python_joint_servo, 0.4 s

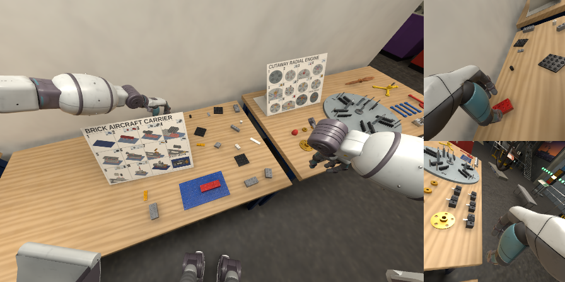R joints 64 69 -73 125 -136 111 -37, 490 -423 147, 0 0 -100, 1 -100 0, 43, tips 21 26 153, 30 89 154, 6 90 154. L joints 101 56 -121 85 76 -20 20, 762 385 70, -1 1 -100, -93 36 1, 43, tips 21 -27 153, 30 -90 155, 6 -90 155. Torso joints 529. Base. Camera 150 9 734, 58 7 -81, 12 -99 0
right.servo_j([1.121, 1.204, -1.266, 2.178, -2.365, 1.940, -0.648])
right.gripper.move(0.043)
right.move_thumb(0.021, 0.026, 0.153)
right.move_index(0.030, 0.089, 0.154)
right.move_middle(0.006, 0.090, 0.154)
left.servo_j([1.771, 0.979, -2.110, 1.480, 1.333, -0.348, 0.345])
left.gripper.move(0.043)
left.move_thumb(0.021, -0.027, 0.153)
left.move_index(0.030, -0.090, 0.155)
left.move_middle(0.006, -0.090, 0.155)
torso.move(0.529)
base.move(0.000, 0.000, 0.000)

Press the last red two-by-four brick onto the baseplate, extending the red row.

right.servo_j([1.120, 1.204, -1.266, 2.178, -2.365, 1.939, -0.648])
right.move_thumb(0.022, 0.026, 0.153)
right.move_index(0.030, 0.090, 0.154)
right.move_middle(0.006, 0.089, 0.154)
left.servo_j([1.734, 0.964, -2.104, 1.450, 1.351, -0.313, 0.319])
left.move_middle(0.006, -0.089, 0.155)
